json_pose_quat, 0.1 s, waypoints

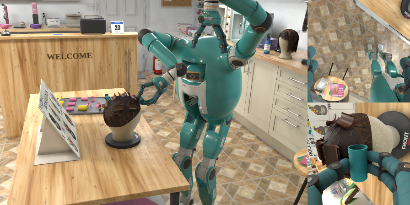R 546 9 214, 69 -42 -59, -51 28 -81, 23, tips 0 -21 145, 12 19 146, -12 19 146. L 467 315 497, 0 0 -100, 0 -100 0, 126, tips 0 75 145, 12 -74 147, -12 -74 147. Base. Camera 1581 1047 722, -69 -64 -34, -68 73 2
{"right": {"position": [0.546, 0.009, 0.214], "rotation": [0.220, -0.447, 0.771, -0.397], "gripper": 0.023, "thumb": [0.000, -0.021, 0.145], "index": [0.012, 0.019, 0.146], "middle": [-0.012, 0.019, 0.146]}, "left": {"position": [0.467, 0.315, 0.497], "rotation": [0.001, -1.000, -0.001, 0.000], "gripper": 0.126, "thumb": [0.000, 0.075, 0.145], "index": [0.012, -0.074, 0.147], "middle": [-0.012, -0.074, 0.147]}, "base": [0.000, 0.000, 0.000]}

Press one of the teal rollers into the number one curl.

{"right": {"position": [0.540, 0.012, 0.219], "rotation": [0.222, -0.449, 0.769, -0.397], "gripper": 0.046, "thumb": [0.000, -0.036, 0.145], "index": [0.012, 0.034, 0.147], "middle": [-0.012, 0.033, 0.147]}, "left": {"position": [0.468, 0.315, 0.496], "rotation": [0.000, -1.000, 0.000, 0.000]}, "base": [0.000, 0.000, -0.001]}
